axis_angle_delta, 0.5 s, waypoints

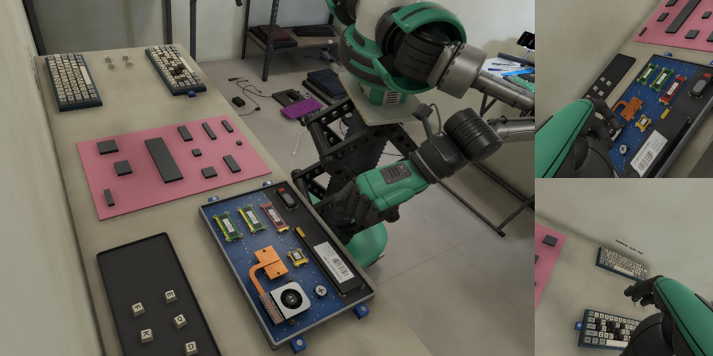R 489 -86 290, 0 0 -100, 100 0 0, 96, tips 15 -12 123, 21 106 124, 4 106 125, -13 107 122, -28 104 102. L 267 545 148, 0 1 -100, -100 2 0, 36, tips 16 -11 113, 16 -81 112, 6 -43 75, -10 -41 66, -21 -39 60. Base. Camera 568 937 620, -21 -71 -67, -98 16 14

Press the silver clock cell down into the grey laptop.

right position: 0.0 0.0 0.0; rotation: 0.06 0.66 0.75 0.1
left position: 3.3 3.7 -1.7; rotation: 0.00 0.00 -1.00 39.1; gripper: 2.2; thumb: 0.1 -1.0 -0.6; index: 0.1 0.9 -0.4; middle: 0.1 0.0 0.0; ring: 0.0 0.0 0.0; little: 0.0 0.0 0.0
base: 0.1 0.0 0.0
